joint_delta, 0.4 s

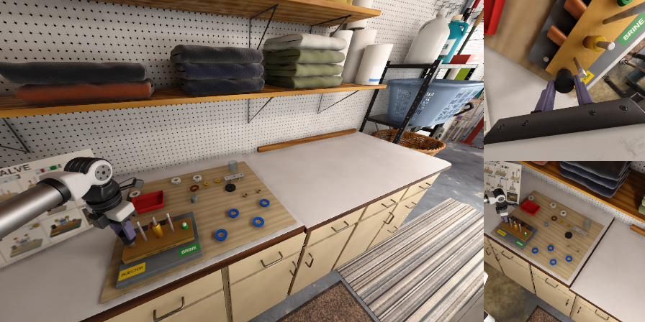R joints -78 111 87 107 69 87 -170, 674 170 122, 0 0 -100, -64 -77 0, 35. Torso joints 675. Base. Camera 253 -35 557, 79 -33 -51, -39 -92 0

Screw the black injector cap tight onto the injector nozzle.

R501494511506509490497486 B500500500
